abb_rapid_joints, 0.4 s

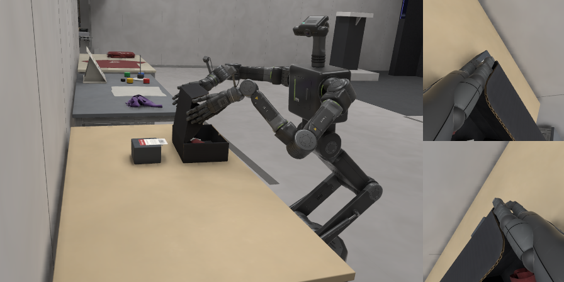R joints 93 44 -84 106 42 -46 163, 623 -70 250, 48 86 -18, 71 -50 -49, 30, tips 56 104 74, 26 143 97, 5 154 102, -16 149 93, -40 125 81. L joints 57 25 -33 106 35 -70 128, 623 66 248, 47 -86 -18, -72 -49 49, 31, tips 56 -104 74, 27 -144 96, 6 -156 99, -17 -147 95, -39 -121 88. Torso joints 234. Base. Camera 1076 1607 594, -30 -90 -31, -95 30 5
T_ROB_R: MoveAbsJ [92.8,44.5,-84.0,106.2,42.2,-46.5,163.0], vmax, fine, tool0;
T_ROB_R: g_MoveTo 29.9;
T_ROB_R: Set_thumb [55.9,103.6,73.8];
T_ROB_R: Set_index [26.5,143.0,96.6];
T_ROB_R: Set_middle [4.5,153.9,101.5];
T_ROB_R: Set_ring [-15.6,148.5,93.0];
T_ROB_R: Set_little [-40.0,125.5,80.7];
T_ROB_L: MoveAbsJ [56.7,25.3,-32.7,105.9,34.8,-70.1,128.1], vmax, fine, tool0;
T_ROB_L: g_MoveTo 30.9;
T_ROB_L: Set_thumb [56.2,-104.0,73.8];
T_ROB_L: Set_index [27.1,-143.7,96.3];
T_ROB_L: Set_middle [5.8,-156.0,99.1];
T_ROB_L: Set_ring [-17.3,-146.5,95.0];
T_ROB_L: Set_little [-39.2,-120.6,88.3];
Set_torso [234.2];
Set_base [0.0,0.0,0.0];

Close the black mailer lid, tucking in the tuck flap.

T_ROB_R: MoveAbsJ [79.9,48.1,-74.7,116.3,31.5,-48.6,164.9], vmax, fine, tool0;
T_ROB_R: g_MoveTo 29.2;
T_ROB_R: Set_thumb [54.4,104.3,74.9];
T_ROB_R: Set_middle [4.3,153.1,102.4];
T_ROB_R: Set_ring [-20.8,141.1,101.5];
T_ROB_R: Set_little [-41.0,122.0,85.6];
T_ROB_L: MoveAbsJ [48.4,28.6,-32.0,115.6,32.0,-66.1,129.8], vmax, fine, tool0;
T_ROB_L: g_MoveTo 28.3;
T_ROB_L: Set_thumb [54.2,-104.1,74.6];
T_ROB_L: Set_index [26.9,-143.3,96.2];
T_ROB_L: Set_middle [2.9,-152.3,103.8];
T_ROB_L: Set_ring [-18.1,-143.1,98.6];
T_ROB_L: Set_little [-40.4,-123.5,82.8];
Set_torso [232.8];
